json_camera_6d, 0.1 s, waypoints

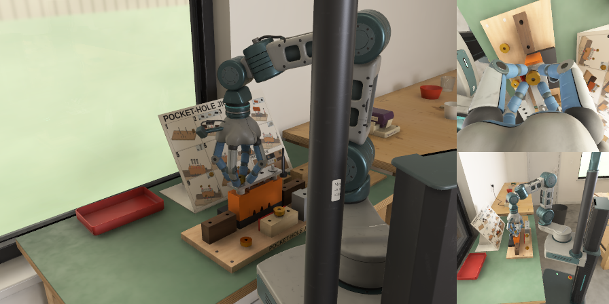R 29 60 1096, 4 93 37, 32 -36 87, 35, tips 0 -27 157, 27 0 157, 0 27 158, -27 0 158. Base. Camera 609, -4 -93 -37
{"arm": {"position": [0.029, 0.060, 1.096], "rotation": [-0.946, -0.088, 0.312, 0.322, -0.364, 0.874], "gripper": 0.035, "thumb": [0.000, -0.027, 0.157], "index": [0.027, 0.000, 0.157], "middle": [0.000, 0.027, 0.158], "ring": [-0.027, 0.000, 0.158]}, "base": [0.000, 0.000, 0.000]}

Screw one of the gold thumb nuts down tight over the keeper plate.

{"arm": {"position": [0.029, 0.059, 1.096], "rotation": [-0.909, 0.186, -0.372, -0.414, -0.324, 0.851], "gripper": 0.036, "thumb": [0.000, -0.027, 0.157], "index": [0.027, 0.000, 0.157], "middle": [0.000, 0.028, 0.158], "ring": [-0.027, 0.000, 0.158]}, "base": [0.000, 0.000, 0.001]}
